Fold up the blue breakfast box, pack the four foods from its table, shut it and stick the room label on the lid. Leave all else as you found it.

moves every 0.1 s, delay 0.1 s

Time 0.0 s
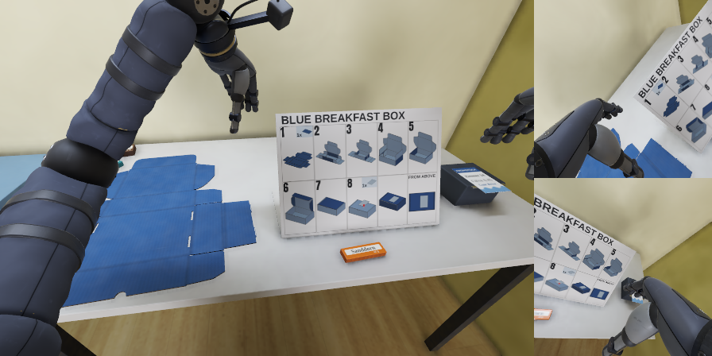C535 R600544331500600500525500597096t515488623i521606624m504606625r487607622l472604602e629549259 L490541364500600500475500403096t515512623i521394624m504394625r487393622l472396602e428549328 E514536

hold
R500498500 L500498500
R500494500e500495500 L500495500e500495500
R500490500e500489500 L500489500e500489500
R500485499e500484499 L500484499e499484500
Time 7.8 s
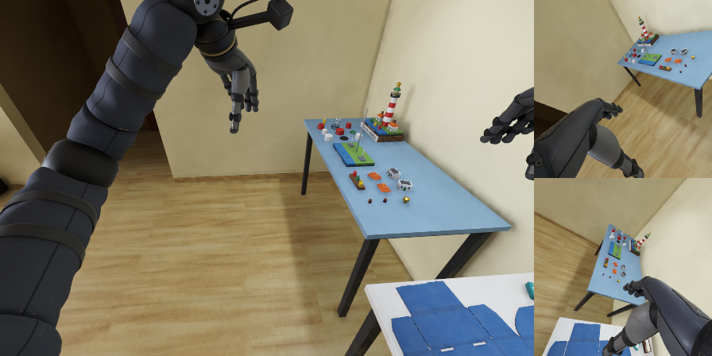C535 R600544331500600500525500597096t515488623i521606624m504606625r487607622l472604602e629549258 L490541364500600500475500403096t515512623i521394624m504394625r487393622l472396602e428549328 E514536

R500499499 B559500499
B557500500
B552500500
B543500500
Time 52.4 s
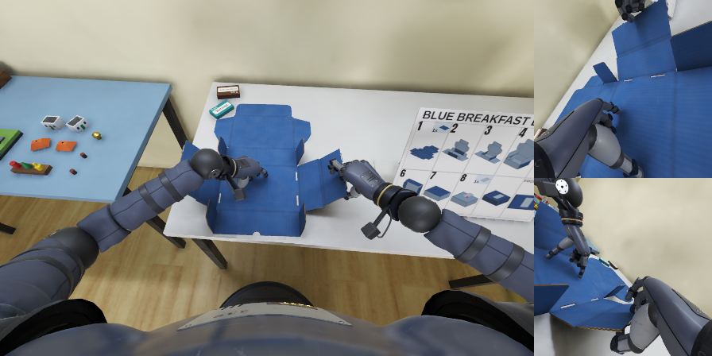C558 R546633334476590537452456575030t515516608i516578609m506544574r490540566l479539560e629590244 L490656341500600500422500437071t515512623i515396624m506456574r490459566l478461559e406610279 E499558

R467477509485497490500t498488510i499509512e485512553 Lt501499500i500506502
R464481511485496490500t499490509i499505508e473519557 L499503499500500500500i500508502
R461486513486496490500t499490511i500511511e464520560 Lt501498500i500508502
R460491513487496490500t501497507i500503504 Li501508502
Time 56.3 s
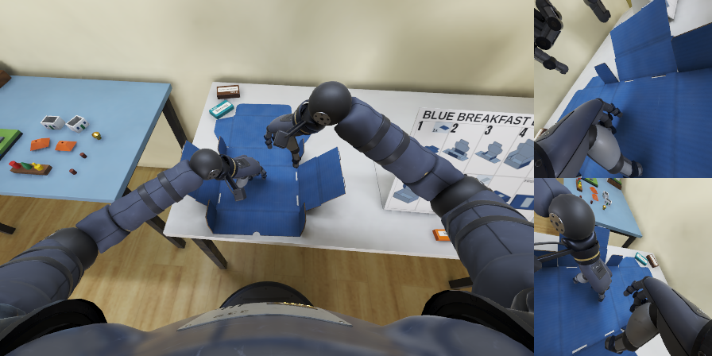C558 R512617343507599492432510573055t515499624i515594625m506544574r490540566l479539560e593596298 L490655341501600501423501437061t515506623i515403626m506456574r490459566l478461559e406610279 E499558

R521508530497481508500t500506498i500494497 L491467501498506504500t499497502i501508502
R526509536497479510500t500507496 L497466499497511508500t500504500i500494499
R525508536497478511500t500508491i500492489 L504478494496517514500t500501501i499493499
R525508536497478511500t500509486i500495492 L507487491495520517500t501506499i499488497
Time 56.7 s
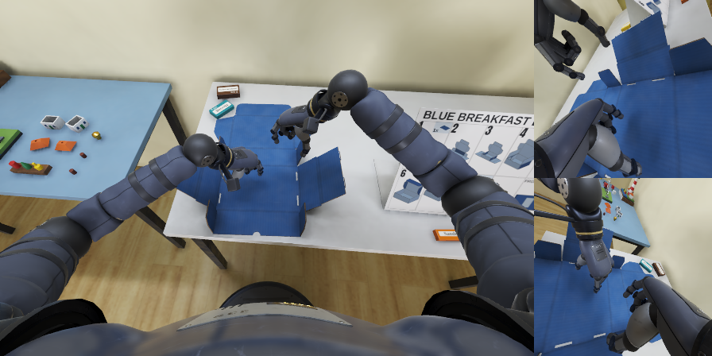C558 R520621355498599489415504552044t516506621i515588622m506544574r490540566l479539560e597593297 L487644340491600498415492447062t515507624i516404626m506456574r490459566l478461559e406603288 E499558

R524508535498478510500t500510487i500493488 L507492490494520516500t500502500i499495499
R521508532498480509500t500505492 L507494490495518515500t500503499i500495498
R519507530498481509500t501504497i501496495 L507495491496516514500
R514505522499486507500i501496498 L505496493497512510500
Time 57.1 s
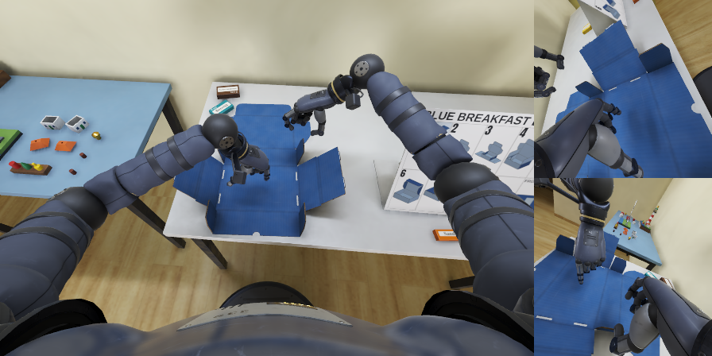C558 R530624369487598482403491523029t516517607i516578609m506544574r490540566l479539560e588588305 L490640336467594497409467475070t515511623i515396624m506456574r490459566l478461559e415598299 E499558

R507502509t500504499i500498500l500500499 L502498497498506505500
R502501501t500510498i501493497m501500498r500500498l500500498
Rt500502500i501497499m501500500r500500499l500500499
Rt500505499i501493498m500500498r500500498l501500498 L500500499
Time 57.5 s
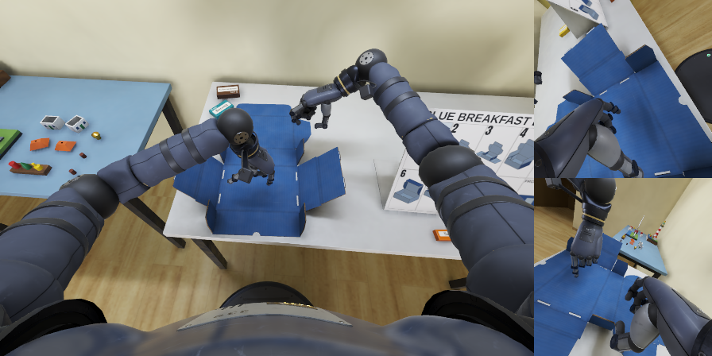C558 R532625373484597480402487514019t516524605i517572606m506544573r490540565l478539559e585587308 L490640335460592498410460483072t515512623i515394623m506456574r490459566l478461559e417597301 E499558

Rt500495501i499503502m500500501r500500502l501500501
Rr500500502
R500501500i499504501m500500502
Ri500501500
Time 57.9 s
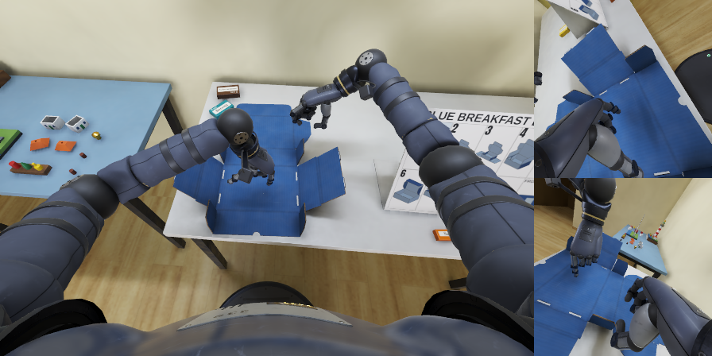C558 R532625373484597481402487514023t516520606i516574608m506543574r490540566l479539559e585587308 L490640335460592498410460483072t515512623i515394623m506456574r490459566l478461559e417597300 E499558

R500500500500499500500
hold
hold
hold
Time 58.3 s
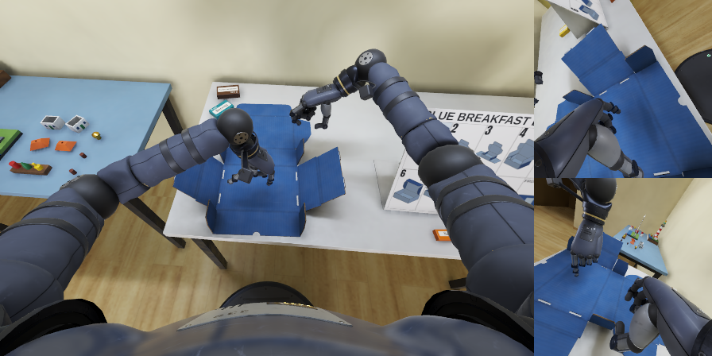C558 R532625374485597480402487513024t516520606i516574608m506544574r490540566l479539560e585586308 L490640335460592498410460483072t515512623i515394623m506456574r490459566l478461559e417597300 E499558

hold
Lt514492502i501494498m500500504r500501501
Lt544466499i504483492m499492528r500501516l500501504
Lt558436482i508475485m497452550r497481544l498495526
Lt540416462i509471478m498407532r493431548l488462544
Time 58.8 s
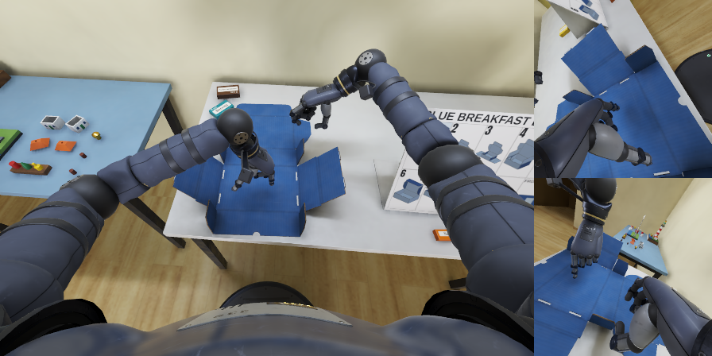C558 R532625374485597480402487513024t516520606i516574608m506544574r490540566l479539560e585586308 L490640335460592498410460483052t560479621i519379617m505445609r490459588l476463569e417597300 E499558

Lt496417454i507479482m499408499r493400514l485425526
Li504490490m500446480r496424489l483425496
Lt484479488i502496496l489457481
Lt490494498i501496494m501491491r500490491
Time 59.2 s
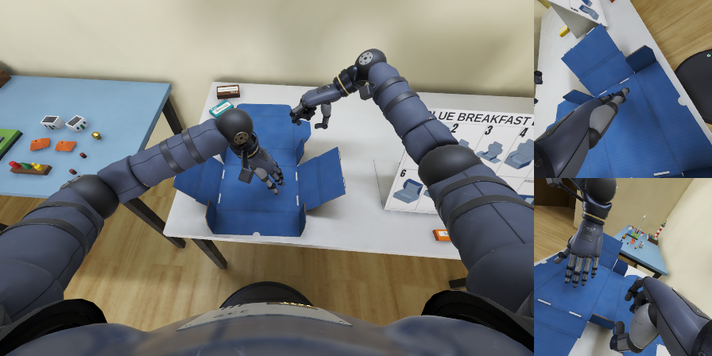C558 R532625374485597480402487513024t516520606i516574608m506544574r490540566l479539560e585586308 L490640335460592498410460483026t560399575i526361602m504353608r483361604l461381589e417597300 E499558

Lt495498499r500494493l499496496
Rt500498503i499503504 Lt496498499m500496496
Rt501492512i498512513
Rt501481517i499523516
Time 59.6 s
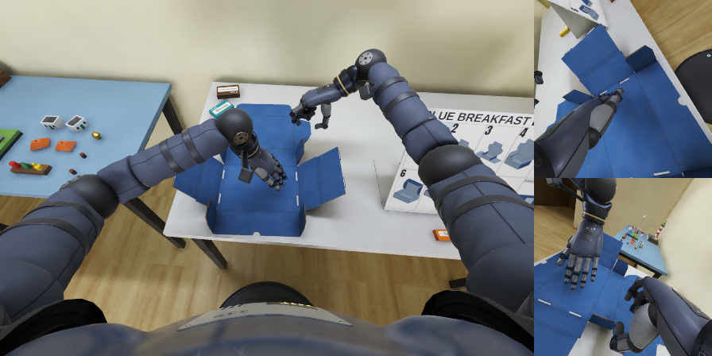C558 R532625374485597480402487513030t517516612i515580615m506544574r490540566l479539560e585586308 L490640335460592498410460483028t556396574i527359600m504347602r483356597l460377585e417597300 E499558

Rt501474512i500524510
Rt501478504i501513503
Rt498489500i501506499
Rt497495499
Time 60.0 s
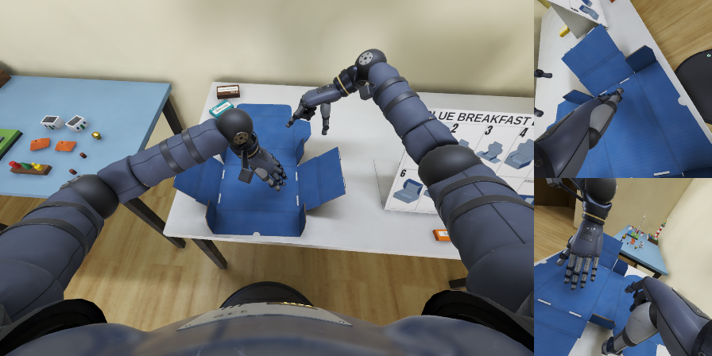C558 R532625374485597480402487513071t516488623i515605624m506544574r490540566l479539560e585586308 L490640335460592498410460483028t556396574i527359600m504347602r483355597l460377585e417597300 E499558

hold
Rt499504501i500497501 L500502500
R500504499t500507501i500490501 L500513500
R499508499t500505502i500495502 L500525499
R499509500t500519503i500482503m500500498r500500498l500500498 L499527500
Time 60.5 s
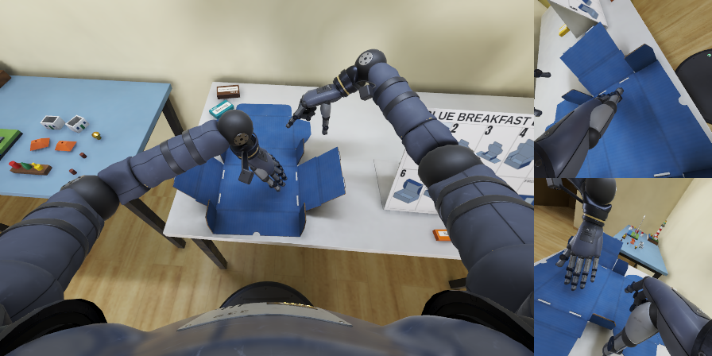C558 R532626373485597480402487513062t515494624i515598626m506544574r490540566l479539560e585587308 L490644335460592498410460483028t556396574i527359600m504347602r483355597l460377585e417599299 E499558

R499509500t500506500i500494500m500500499r499500500l499500500 L496523500
R499510500t500507499i500495499m500500501r500500501l500500501 L494519500
R498509500t500502498m500500501r500500501 L493515500
R499506500t499507499i499495498 L494513499
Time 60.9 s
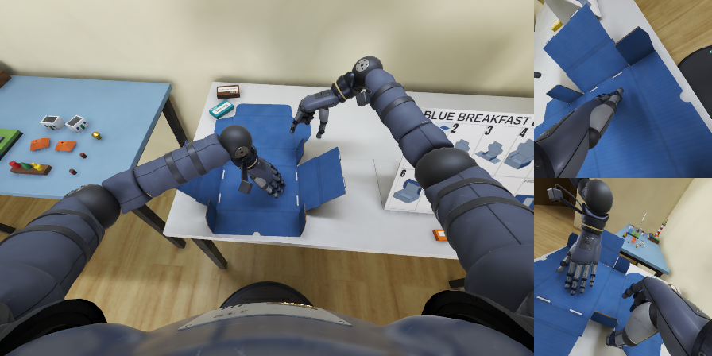C558 R532630374485597480402487513047t516504625i515589626m506543574r490540566l478539560e584588308 L489652335462593499409462483029t556396574i527359601m505344599r483355597l460377585e415601296 E499558

Rt500510499i500491499 L496510500m499503503
Rt500511500i500489500 Li500498497m499503504
Rt500506500i500494500l500500499 Li500498496m499506507
Rt501517498i502482498m500500497r500500498l500500498 Li500498496m499506508
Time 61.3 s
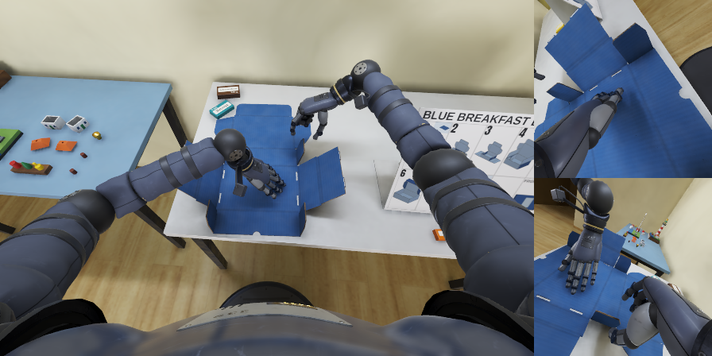C558 R532631374485597480402487513031t515515624i515579625m506544574r490540566l479539560e584589308 L488653335465594500408465483031t556396574i527358599m505343596r483355597l460377585e414602295 E499558

Rt500502500i500496500m500500501r500501500l501500500 Li500497495m499507509
R501500502t500501500i500497500m500500501r500500501 Li500497495
R501500503t500495501i499505501r500500501l500500501 Li500498495m498506508
Li500498495m498507509
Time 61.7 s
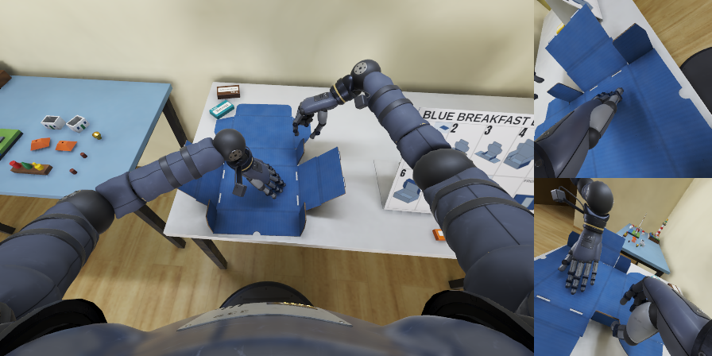C558 R532631374485597481402487513022t515521624i516572625m506543574r490540566l479539560e584588308 L488653336465594500408465483031t556396574i526357598m505343597r483355597l460377585e414602295 E499558

Rt500499500 Li500500498m498508510
Li500500501m498508509
Lm498508510
R501506501500500502500t500503500i500497500 Li500501502m498508510
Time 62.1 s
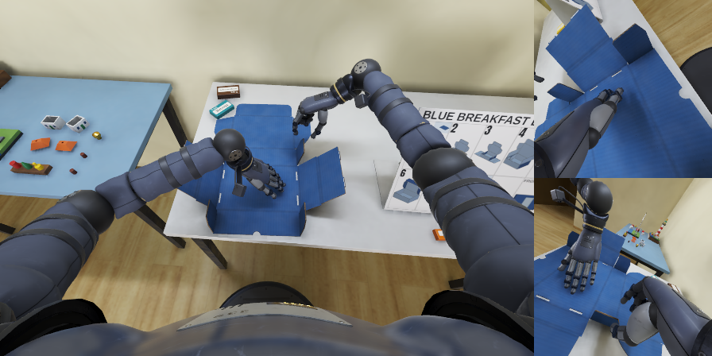C558 R532631374485597481402487513024t515519624i515574626m506543574r490540566l479539560e583588309 L488653336465594500408466483031t556396574i527356596m505343598r483355597l460377585e414602295 E499558

R503517500500501505500t500515498i501485497m500500498r500500498l500500498 Lm498509510
R503526500500501505500t500505500i500494500m499500500r500500499l501500500 Lm498509510
R500531501500500503500t500502500i500497500m500500501r500500501
R497525502t499500501i499499501m500500501r500500501l500500501 Lm498510511
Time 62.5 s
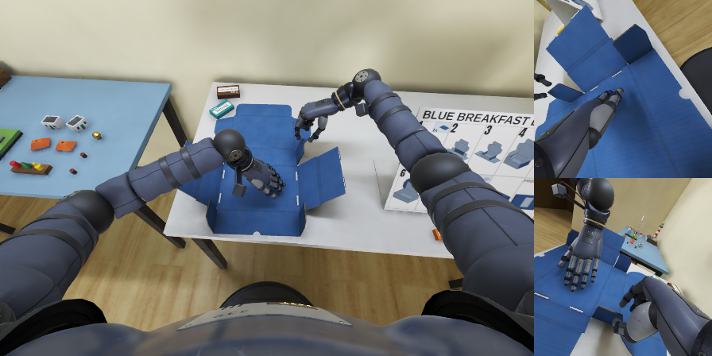C558 R532639374479596481403481514012t515528624i516565625m506543574r490540565l479539559e581592307 L488653336465594500408466483031t556396574i526357597m504344599r483355597l460377585e414602295 E499558

R497513501i500496500 Lm498511511
Rt500503500i500496500
Rt500505500i500495500 Lm498513513
Ri500496500
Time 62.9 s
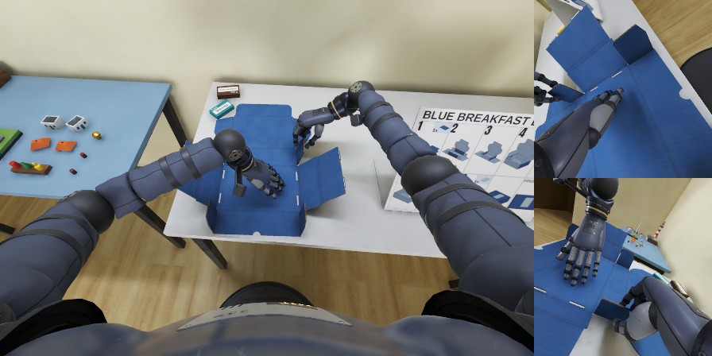C558 R531644374478596481403481514009t515529624i516562625m506543574r490540566l478539560e579592307 L489653335465594500408466483030t556396574i526357597m504345599r483355597l460377585e414602295 E499558

Rt500504500i500495500
R498499499502500497500t500504500i500495500
R494494492506500492500t500504500i500495500 Lm499513513
R492490486510500489500t500504500i501495500
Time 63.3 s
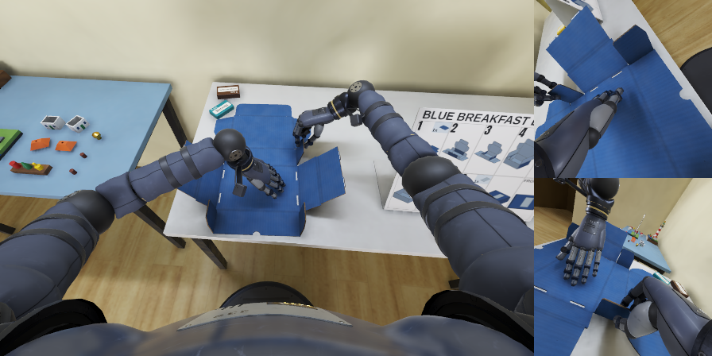C558 R531643373482597484402484513000t515535624i516556626m506543574r490540566l478539560e583594305 L489653335466594500407466483030t556396574i526357597m504345599r483355597l460377585e414602295 E499558

R494490480514501492500t500504500i501495500e533509478 Lm498513514
R496493477515501496500t500505500 Lm498514514
R498497474516499498500t501506498i501492497 Lm498515515
R498501474516499500500t503522490i504477489m500500497r500500498l501500498
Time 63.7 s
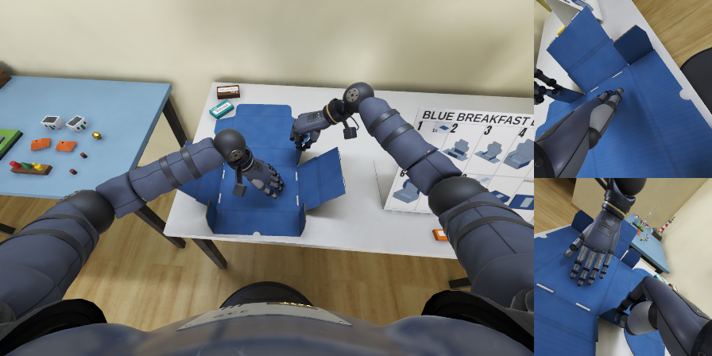C558 R529639364493600505401493512000t514537625i517552626m506543574r490540566l478539560e597599293 L489653335466594500407466483030t556396574i526357597m504345600r483355597l460377585e414602295 E499558

R498505474515499500500t506536480i507466479r500500497
R498509474515499499500t508541475i508463474m500500497r500500497l501500497 Lm499515514
R498513474515499499500t509540477i509462474m500500497r500500497
R499517475515499499500i509461473m500500497r500500497l501500497 Lm499515515
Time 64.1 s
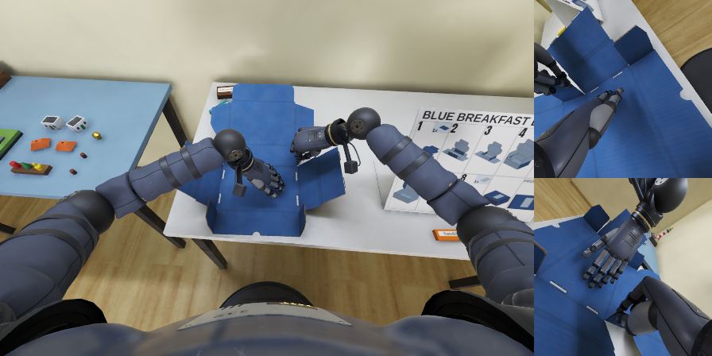C558 R528641354495595530401491509000t513540623i517551625m506543571r490540563l479539557e607603279 L489653335466594500407466483030t556396574i526357597m504346601r483355597l460377585e414602295 E499558

R499521478515500499500t509538478m500500497r500500497
R499521482512500499500m500500497r500500497l500500498
R500508497501499499500m500500497r500501497l500500498 Lm499515514
R501492513490499500500
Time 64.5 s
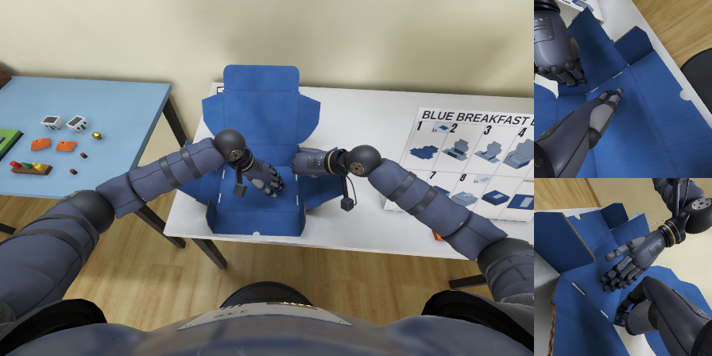C558 R528647347495587549401491507000t513540623i517551625m506544567r490540559l479539554e610605270 L489653336466594501407466483030t556396574i526357597m504346601r483355597l460377585e414602296 E499558

R501486522484500500500m500500497r500501498l500501498
R501487524483500500500 Lm499515514
R501489523484500501500
R501491522485500501500t507530485i507469482m500501499r499501499
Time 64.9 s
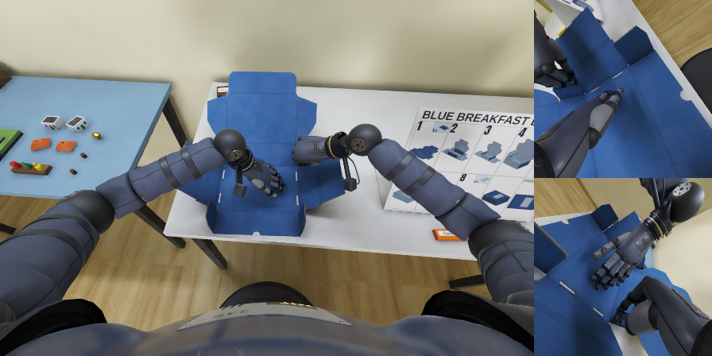C558 R528641354494596529401491509000t513540623i517551625m506544563r491541557l479540552e605601283 L489653335466594501407466483029t556396574i526357597m504346602r483355597l460377585e414602295 E499558

R502494517489499502500t502511496i502489495m500501500r500501500
R502495511494497503500t500499500i500501500m500500501r500500501
R503496508496497503500t500499500i500502500
R504493507497497503500i499500500r500499500 Lm499516514
